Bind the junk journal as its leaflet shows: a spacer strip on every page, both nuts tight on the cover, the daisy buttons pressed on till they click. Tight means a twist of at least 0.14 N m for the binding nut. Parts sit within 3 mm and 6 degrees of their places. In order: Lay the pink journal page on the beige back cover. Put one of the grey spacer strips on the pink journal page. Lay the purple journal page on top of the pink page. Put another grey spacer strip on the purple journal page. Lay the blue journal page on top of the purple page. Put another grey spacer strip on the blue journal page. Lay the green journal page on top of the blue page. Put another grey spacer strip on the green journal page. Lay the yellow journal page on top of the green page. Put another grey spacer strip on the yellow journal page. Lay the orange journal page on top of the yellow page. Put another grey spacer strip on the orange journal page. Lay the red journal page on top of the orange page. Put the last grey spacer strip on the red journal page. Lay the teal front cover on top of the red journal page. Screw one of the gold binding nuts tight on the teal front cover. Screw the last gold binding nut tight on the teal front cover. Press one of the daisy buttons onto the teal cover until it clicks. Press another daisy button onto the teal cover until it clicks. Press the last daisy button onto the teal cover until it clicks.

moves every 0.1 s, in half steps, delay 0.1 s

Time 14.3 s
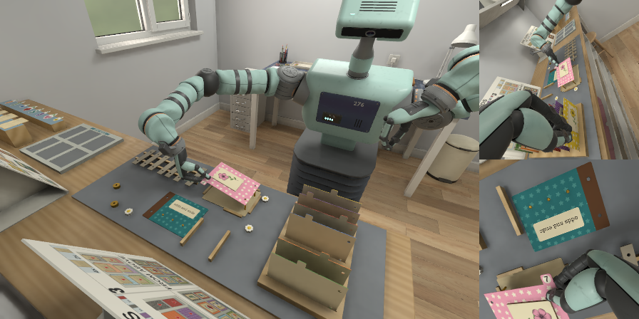C536 R480609380592537488463593505000t513535603i517542605m504541605e475562455 L594571370500600500600500506000t512466604i518458605m504459605e689518378

R504508501
hold
hold
hold
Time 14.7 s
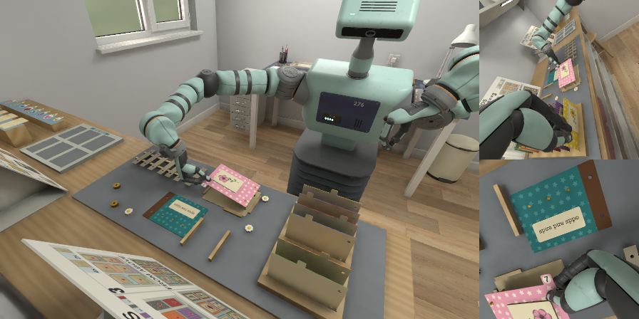C536 R480611380592537488463593505000t513535603i517542605m503541605e475563455 L594571370500600500600500506000t512466604i518458605m504459605e689518378

R501506503498500499500
R501518503 Lt501496499
R501522503
R501522503
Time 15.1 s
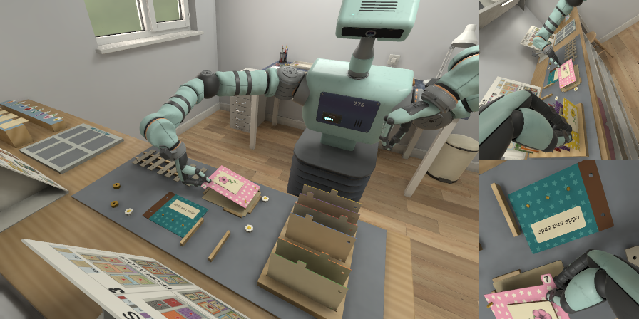C536 R480613380592537487464593504000t513535603i517542605m503541605e475564455 L594571370500600500600500506000t512466604i518458605m504459605e689518378

R501520503497500501500 Lt501497499
R502518501
R501510503
hold
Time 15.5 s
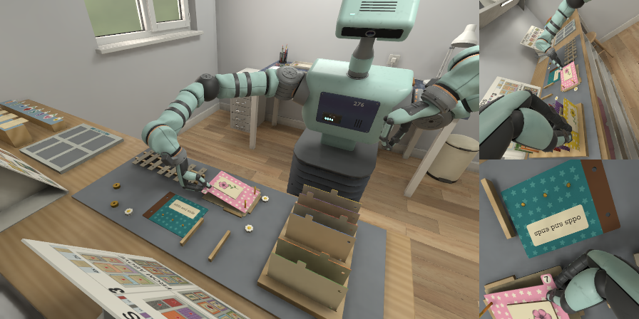C536 R480618380592537487463593503000t513535603i517542605m503541605e475567455 L594571370500600500600500506000t512466604i518458605m504459605e689518378

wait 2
Rt500516493i499488494m501494496
R499496502t500499500i500499500m500499500
R499496504i500501500m500501500
R498496506t500499500i500502500m500502500
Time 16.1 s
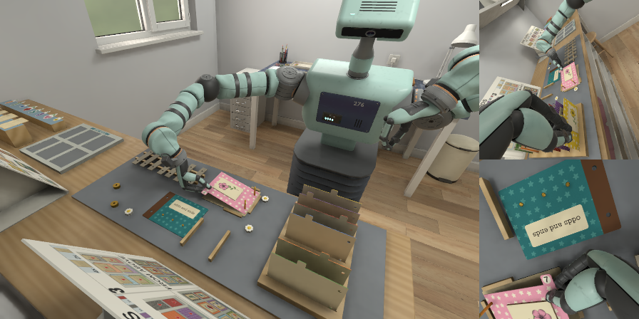C536 R480619380592537487463593503000t513533604i517543605m503542605e475567455 L594571370500600500600500506000t512466604i518458605m504459605e689518378

R495496507t500499499i500502499m500502499
R491494507t500498500i500503500m500503500
R488492508t500491500i500510500m500511500
R485486511t500487501i500514500m500514500
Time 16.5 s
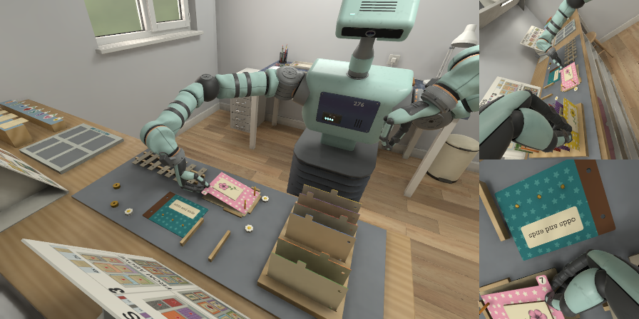C536 R478618381592537487463593503002t513531603i517546605m503545605e475567455 L594571370500600500600500506000t512466604i518458605m504459605e689518378

R482468513503502508500t500490501m500513500
R482452514506506519500m501507500
R486454520507508526500
R489466524510508530500
